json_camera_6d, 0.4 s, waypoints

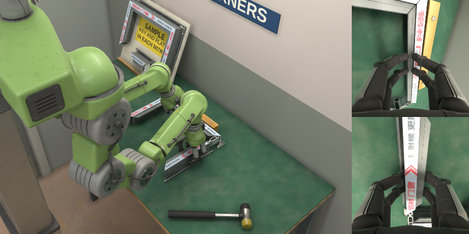R 56 140 1460, 0 73 68, -65 -52 56, 14, tips 19 -14 146, 18 17 145, -18 16 146, -18 -14 146. L 21 -22 1588, 33 48 81, 70 -71 13, 5, tips 19 10 147, 18 -11 147, -18 -11 147, -18 10 147. Base. Camera 1119, 0 -73 -68
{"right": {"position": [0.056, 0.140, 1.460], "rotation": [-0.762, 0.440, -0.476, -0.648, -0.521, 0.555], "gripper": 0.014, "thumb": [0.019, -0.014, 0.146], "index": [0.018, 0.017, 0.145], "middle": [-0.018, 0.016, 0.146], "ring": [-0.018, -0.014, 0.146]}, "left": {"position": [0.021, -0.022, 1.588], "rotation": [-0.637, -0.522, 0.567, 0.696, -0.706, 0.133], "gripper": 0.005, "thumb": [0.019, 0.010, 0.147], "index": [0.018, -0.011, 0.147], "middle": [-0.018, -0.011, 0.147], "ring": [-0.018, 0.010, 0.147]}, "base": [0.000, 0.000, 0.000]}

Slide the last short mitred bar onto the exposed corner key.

{"right": {"position": [0.064, 0.138, 1.467], "rotation": [-0.761, 0.445, -0.473, -0.649, -0.520, 0.556], "gripper": 0.000, "thumb": [0.018, 0.011, 0.132], "index": [0.018, -0.018, 0.125], "middle": [-0.019, -0.021, 0.125], "ring": [-0.018, 0.021, 0.125]}, "left": {"position": [0.023, -0.023, 1.589], "rotation": [-0.637, -0.522, 0.568, 0.697, -0.705, 0.134], "gripper": 0.006, "thumb": [0.019, 0.011, 0.147], "index": [0.018, -0.011, 0.147], "middle": [-0.018, -0.011, 0.147], "ring": [-0.018, 0.010, 0.147]}, "base": [0.000, 0.000, 0.000]}
